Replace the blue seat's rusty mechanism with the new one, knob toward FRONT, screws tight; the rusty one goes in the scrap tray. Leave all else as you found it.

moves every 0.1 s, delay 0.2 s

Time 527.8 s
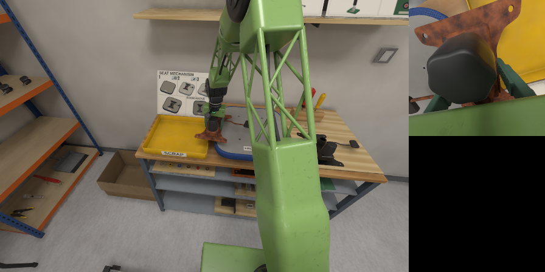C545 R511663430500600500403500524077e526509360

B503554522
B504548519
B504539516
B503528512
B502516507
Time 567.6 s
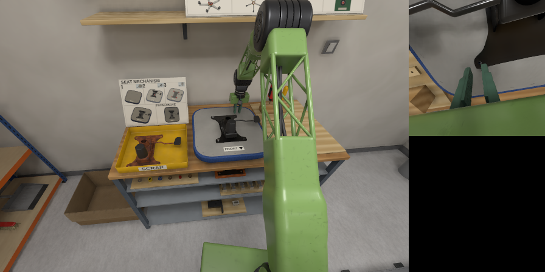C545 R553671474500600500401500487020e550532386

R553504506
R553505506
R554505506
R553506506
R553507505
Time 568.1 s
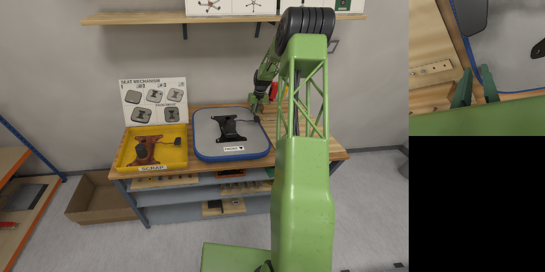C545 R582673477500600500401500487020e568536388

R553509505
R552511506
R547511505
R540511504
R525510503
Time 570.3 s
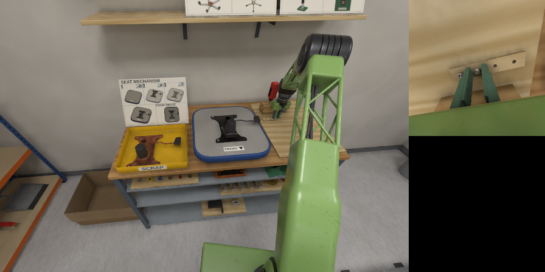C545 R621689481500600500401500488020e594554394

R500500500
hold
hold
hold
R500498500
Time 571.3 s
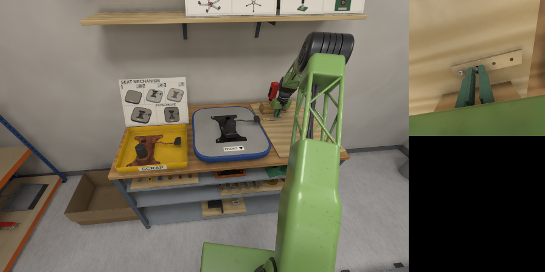C545 R621685481500600500401500488010e594552393

R475479477
R469478471
R466477468
R465477467
R464477467
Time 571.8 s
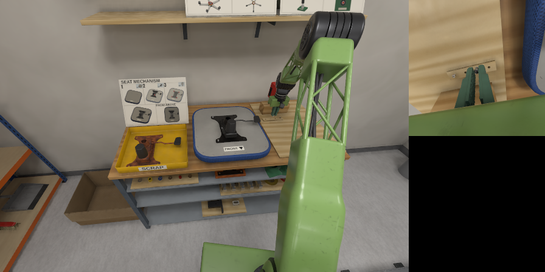C545 R609674470500600501401500488010e587538386

R464478467
R464482466
R463487465
R462494464
R461500464
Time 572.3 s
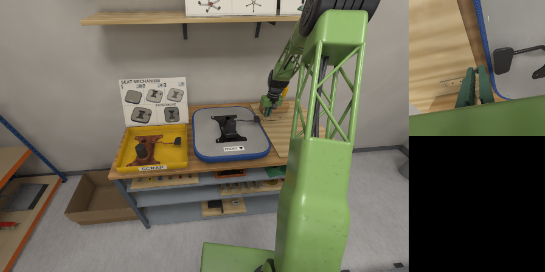C545 R590663452500600501401500488010e575520372

R461505465
R462508465
R462510464
R463509465
R466509468
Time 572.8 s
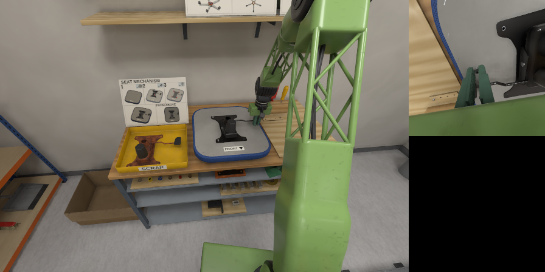C545 R569665432500600500401500488010e562510363

R471510474
R482511484
R492511493
R499507498
hold
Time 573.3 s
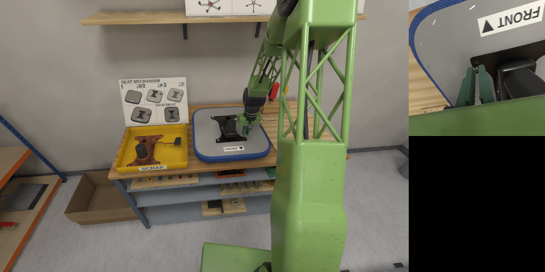C545 R554670419500600500401500488010e553507360

R500500500
hold
hold
hold
R500502500
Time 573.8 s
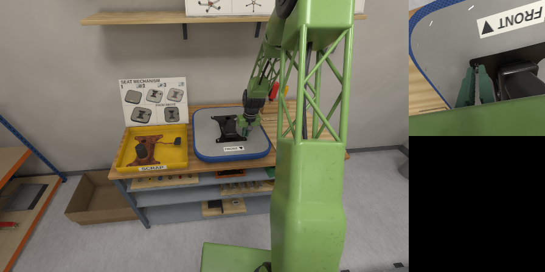C545 R554672419500600500401500488010e553508361

R500505500
R500506500
R500506500
R500505499
R500504500
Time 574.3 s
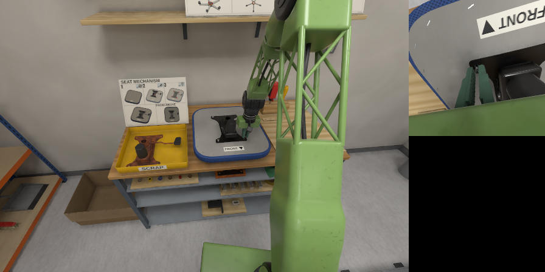C545 R554674419500600500401500488010e553509363

R500503500
R500503500
R500504500
R500503500
hold
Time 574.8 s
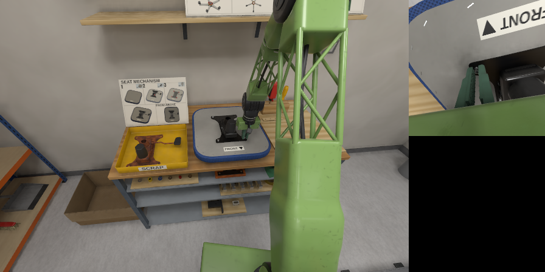C545 R554676418500600500401500488010e553510364

hold
hold
R500500500500500500510
hold
hold
hold
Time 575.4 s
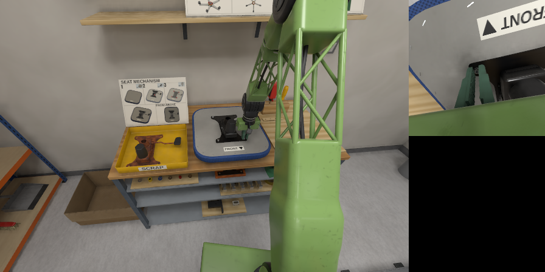C545 R554676418500600500401500488014e553511365

R500497500
R500491500
R504484503
R510479509
R521481517
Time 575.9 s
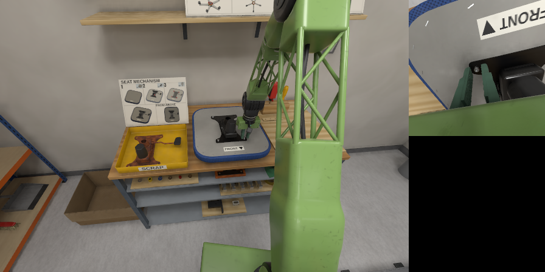C545 R554674418500600500401500488020e553510363

R533487527
R540492534
R542493536
R543495536
R543498536
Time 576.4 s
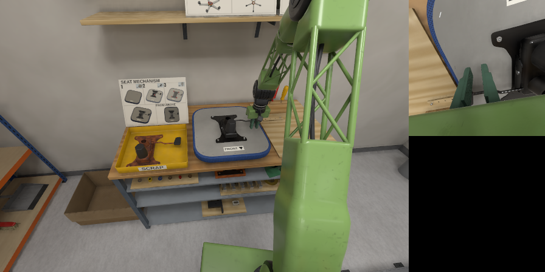C545 R570666432500600500401500488020e561509362

R543500536
R543501536
R543506535
R542511535
R541515535
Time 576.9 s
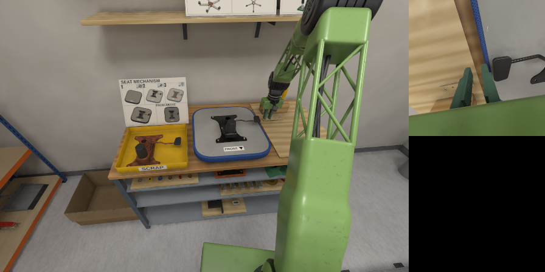C545 R591665450500600500401499488020e575519371

R540517534
R541519534
R541519534
R538518532
R534516529
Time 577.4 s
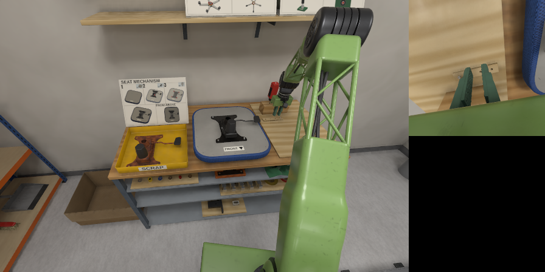C545 R616674470500600500401499488020e588536383

R526515522
R515515513
R505510505
R501504501
hold
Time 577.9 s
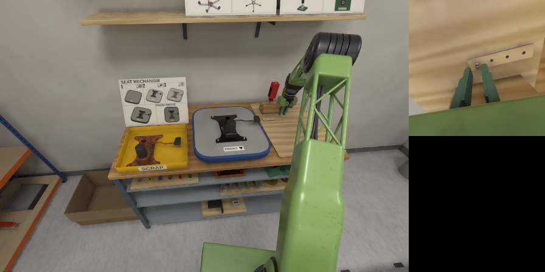C545 R629682482500600500401500488020e598552392

hold
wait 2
R500503500
R500507500
R499511500
R499512500
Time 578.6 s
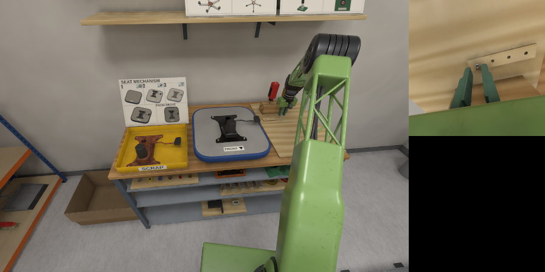C545 R629683482500600500401500488020e598553393

R500510500
R500507500
R500504500
hold
R500500500500499500480
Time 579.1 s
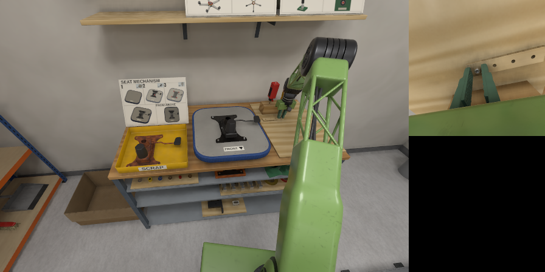C545 R629688482500600500401500488020e599556394

hold
hold
hold
hold
hold
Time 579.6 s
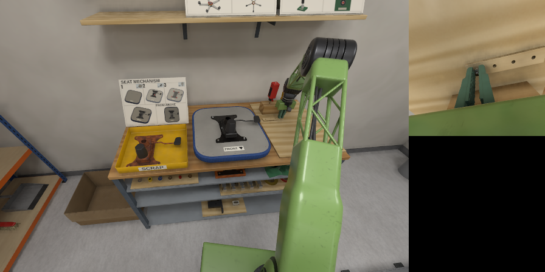C545 R629689482500600500401500487010e599556394

R500498500
R500494500
R500489500
R498486500
R490485499
R479485498
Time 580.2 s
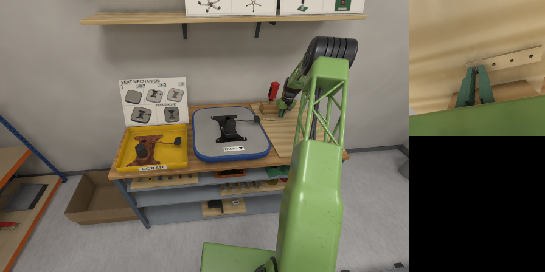C545 R629686482500600500401500487010e599555394

R465486496
R455487495
R450487494
R450487494
R450487495
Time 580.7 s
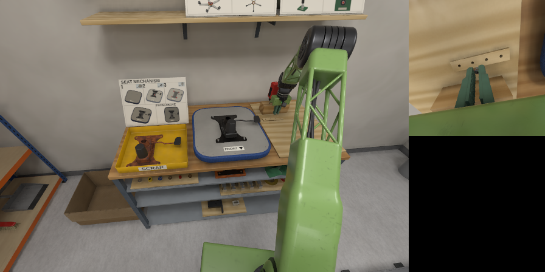C545 R618679481500600500401500487010e589546391

R449488495
R449491494
R449493494
R449494495
R448495494
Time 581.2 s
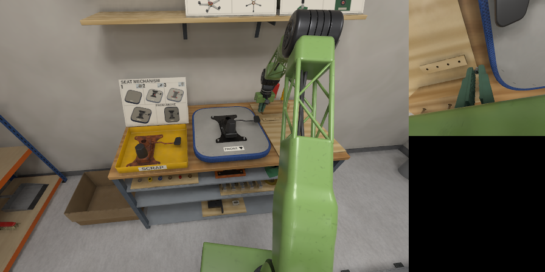C545 R587672477500600500401500487010e572537388

R448496494
R449496494
R454497495
R462500496
R477506498
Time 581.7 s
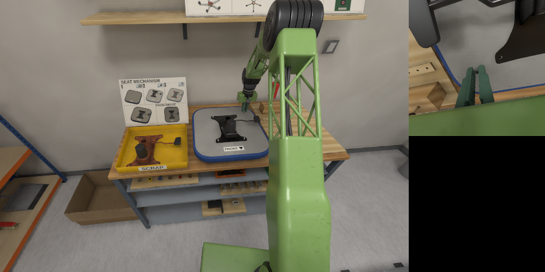C545 R559669474500600500401500487010e555532385

R491509499
R499507499
hold
hold
hold
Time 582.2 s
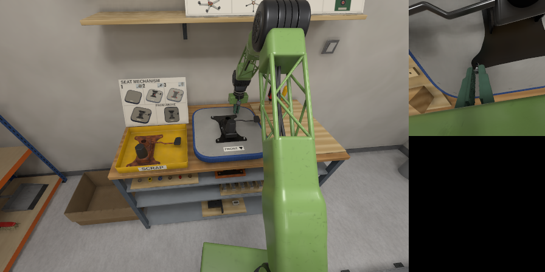C545 R548672473500600500401500487010e549532386

hold
R500502500
R499505500
R499507500
R500506500
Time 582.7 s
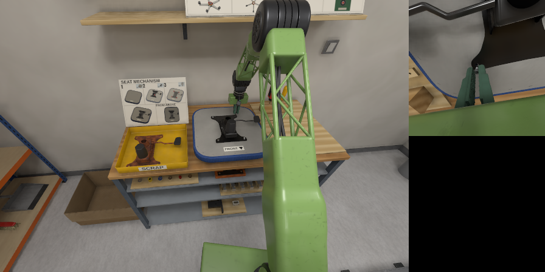C545 R548672473500600500401500487010e549532386

R500504500
R500504500
R500504501
R500504501
R500504500
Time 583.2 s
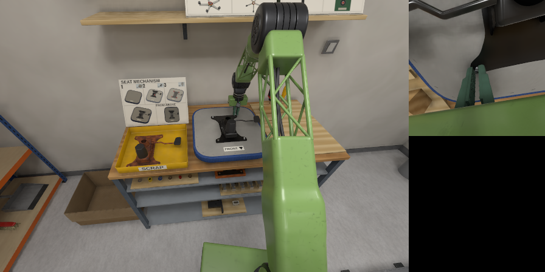C545 R548675473500600500401500487010e549534387

hold
R500502500
hold
hold
hold
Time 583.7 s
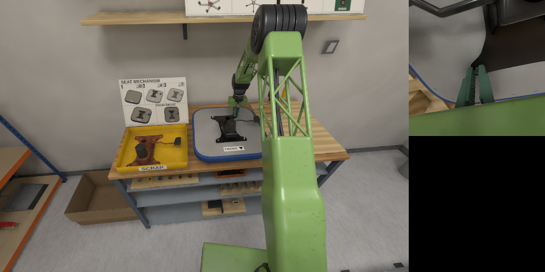C545 R548677473500600500401500487010e549535388

R500500500500501500510
hold
hold
hold
R500496500
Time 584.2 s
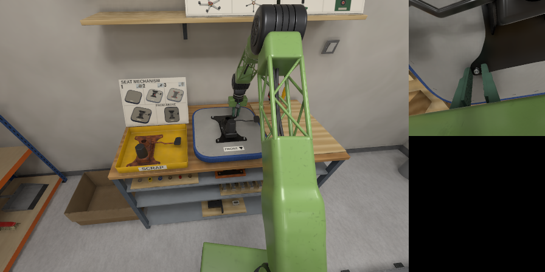C545 R548677473500600500401500488020e549535388

R500490500
R502482500
R507475500501500500500
R519471500503500500540
R535473500504500500540
R546477501503500501540
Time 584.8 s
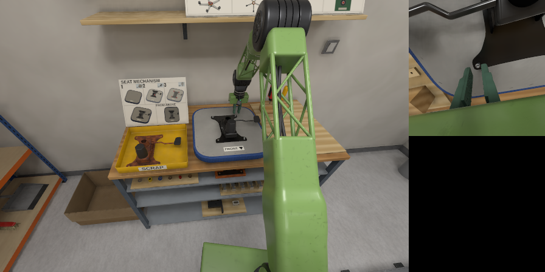C545 R549670473500600501401500488020e550531385

R549478501503500501540
R550478502504500500500
R550478504504499500500
R550480508504500500500
R550482511504500500500
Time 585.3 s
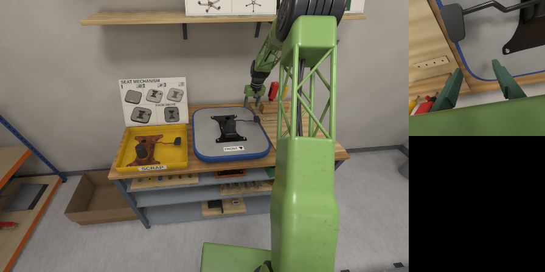C545 R573656473499600508401500488068e563523377

R550482514504500500500
R550483516503500500500
R546484517503500501500
R541486515504500501500
R533489512
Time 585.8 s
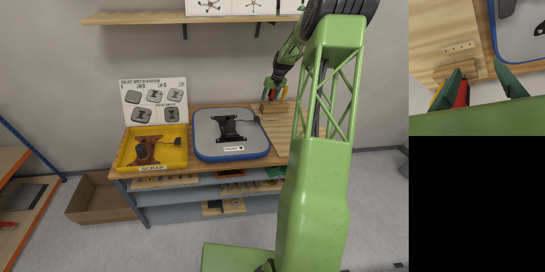C545 R600646480498599515401500488068e578523375

R522492508502500499500
R512496505
hold
hold
hold
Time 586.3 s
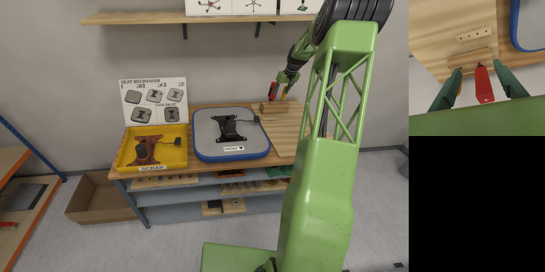C545 R616640486498598519401500487068e587526375

hold
hold
R499503504
R499507509
R497513516501500500500
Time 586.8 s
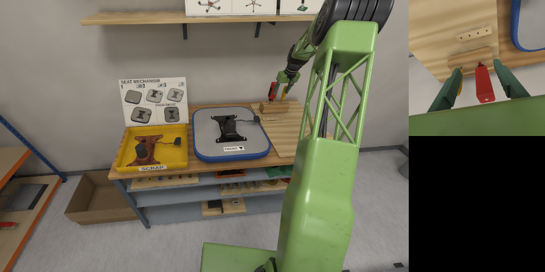C545 R616640486498598519401501488068e587526375

R496517522502500499500
R496517526
R496516527
R497513526
R497510524
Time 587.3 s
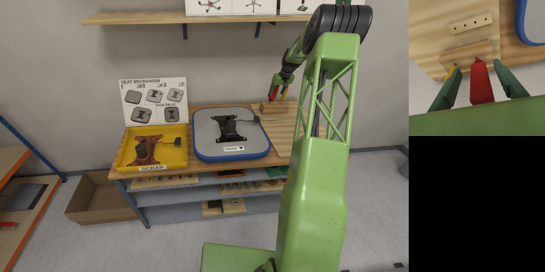C545 R614648497499598520401502488068e586534382

R498508518
R499505512
hold
R500501501
R500500500500500500460
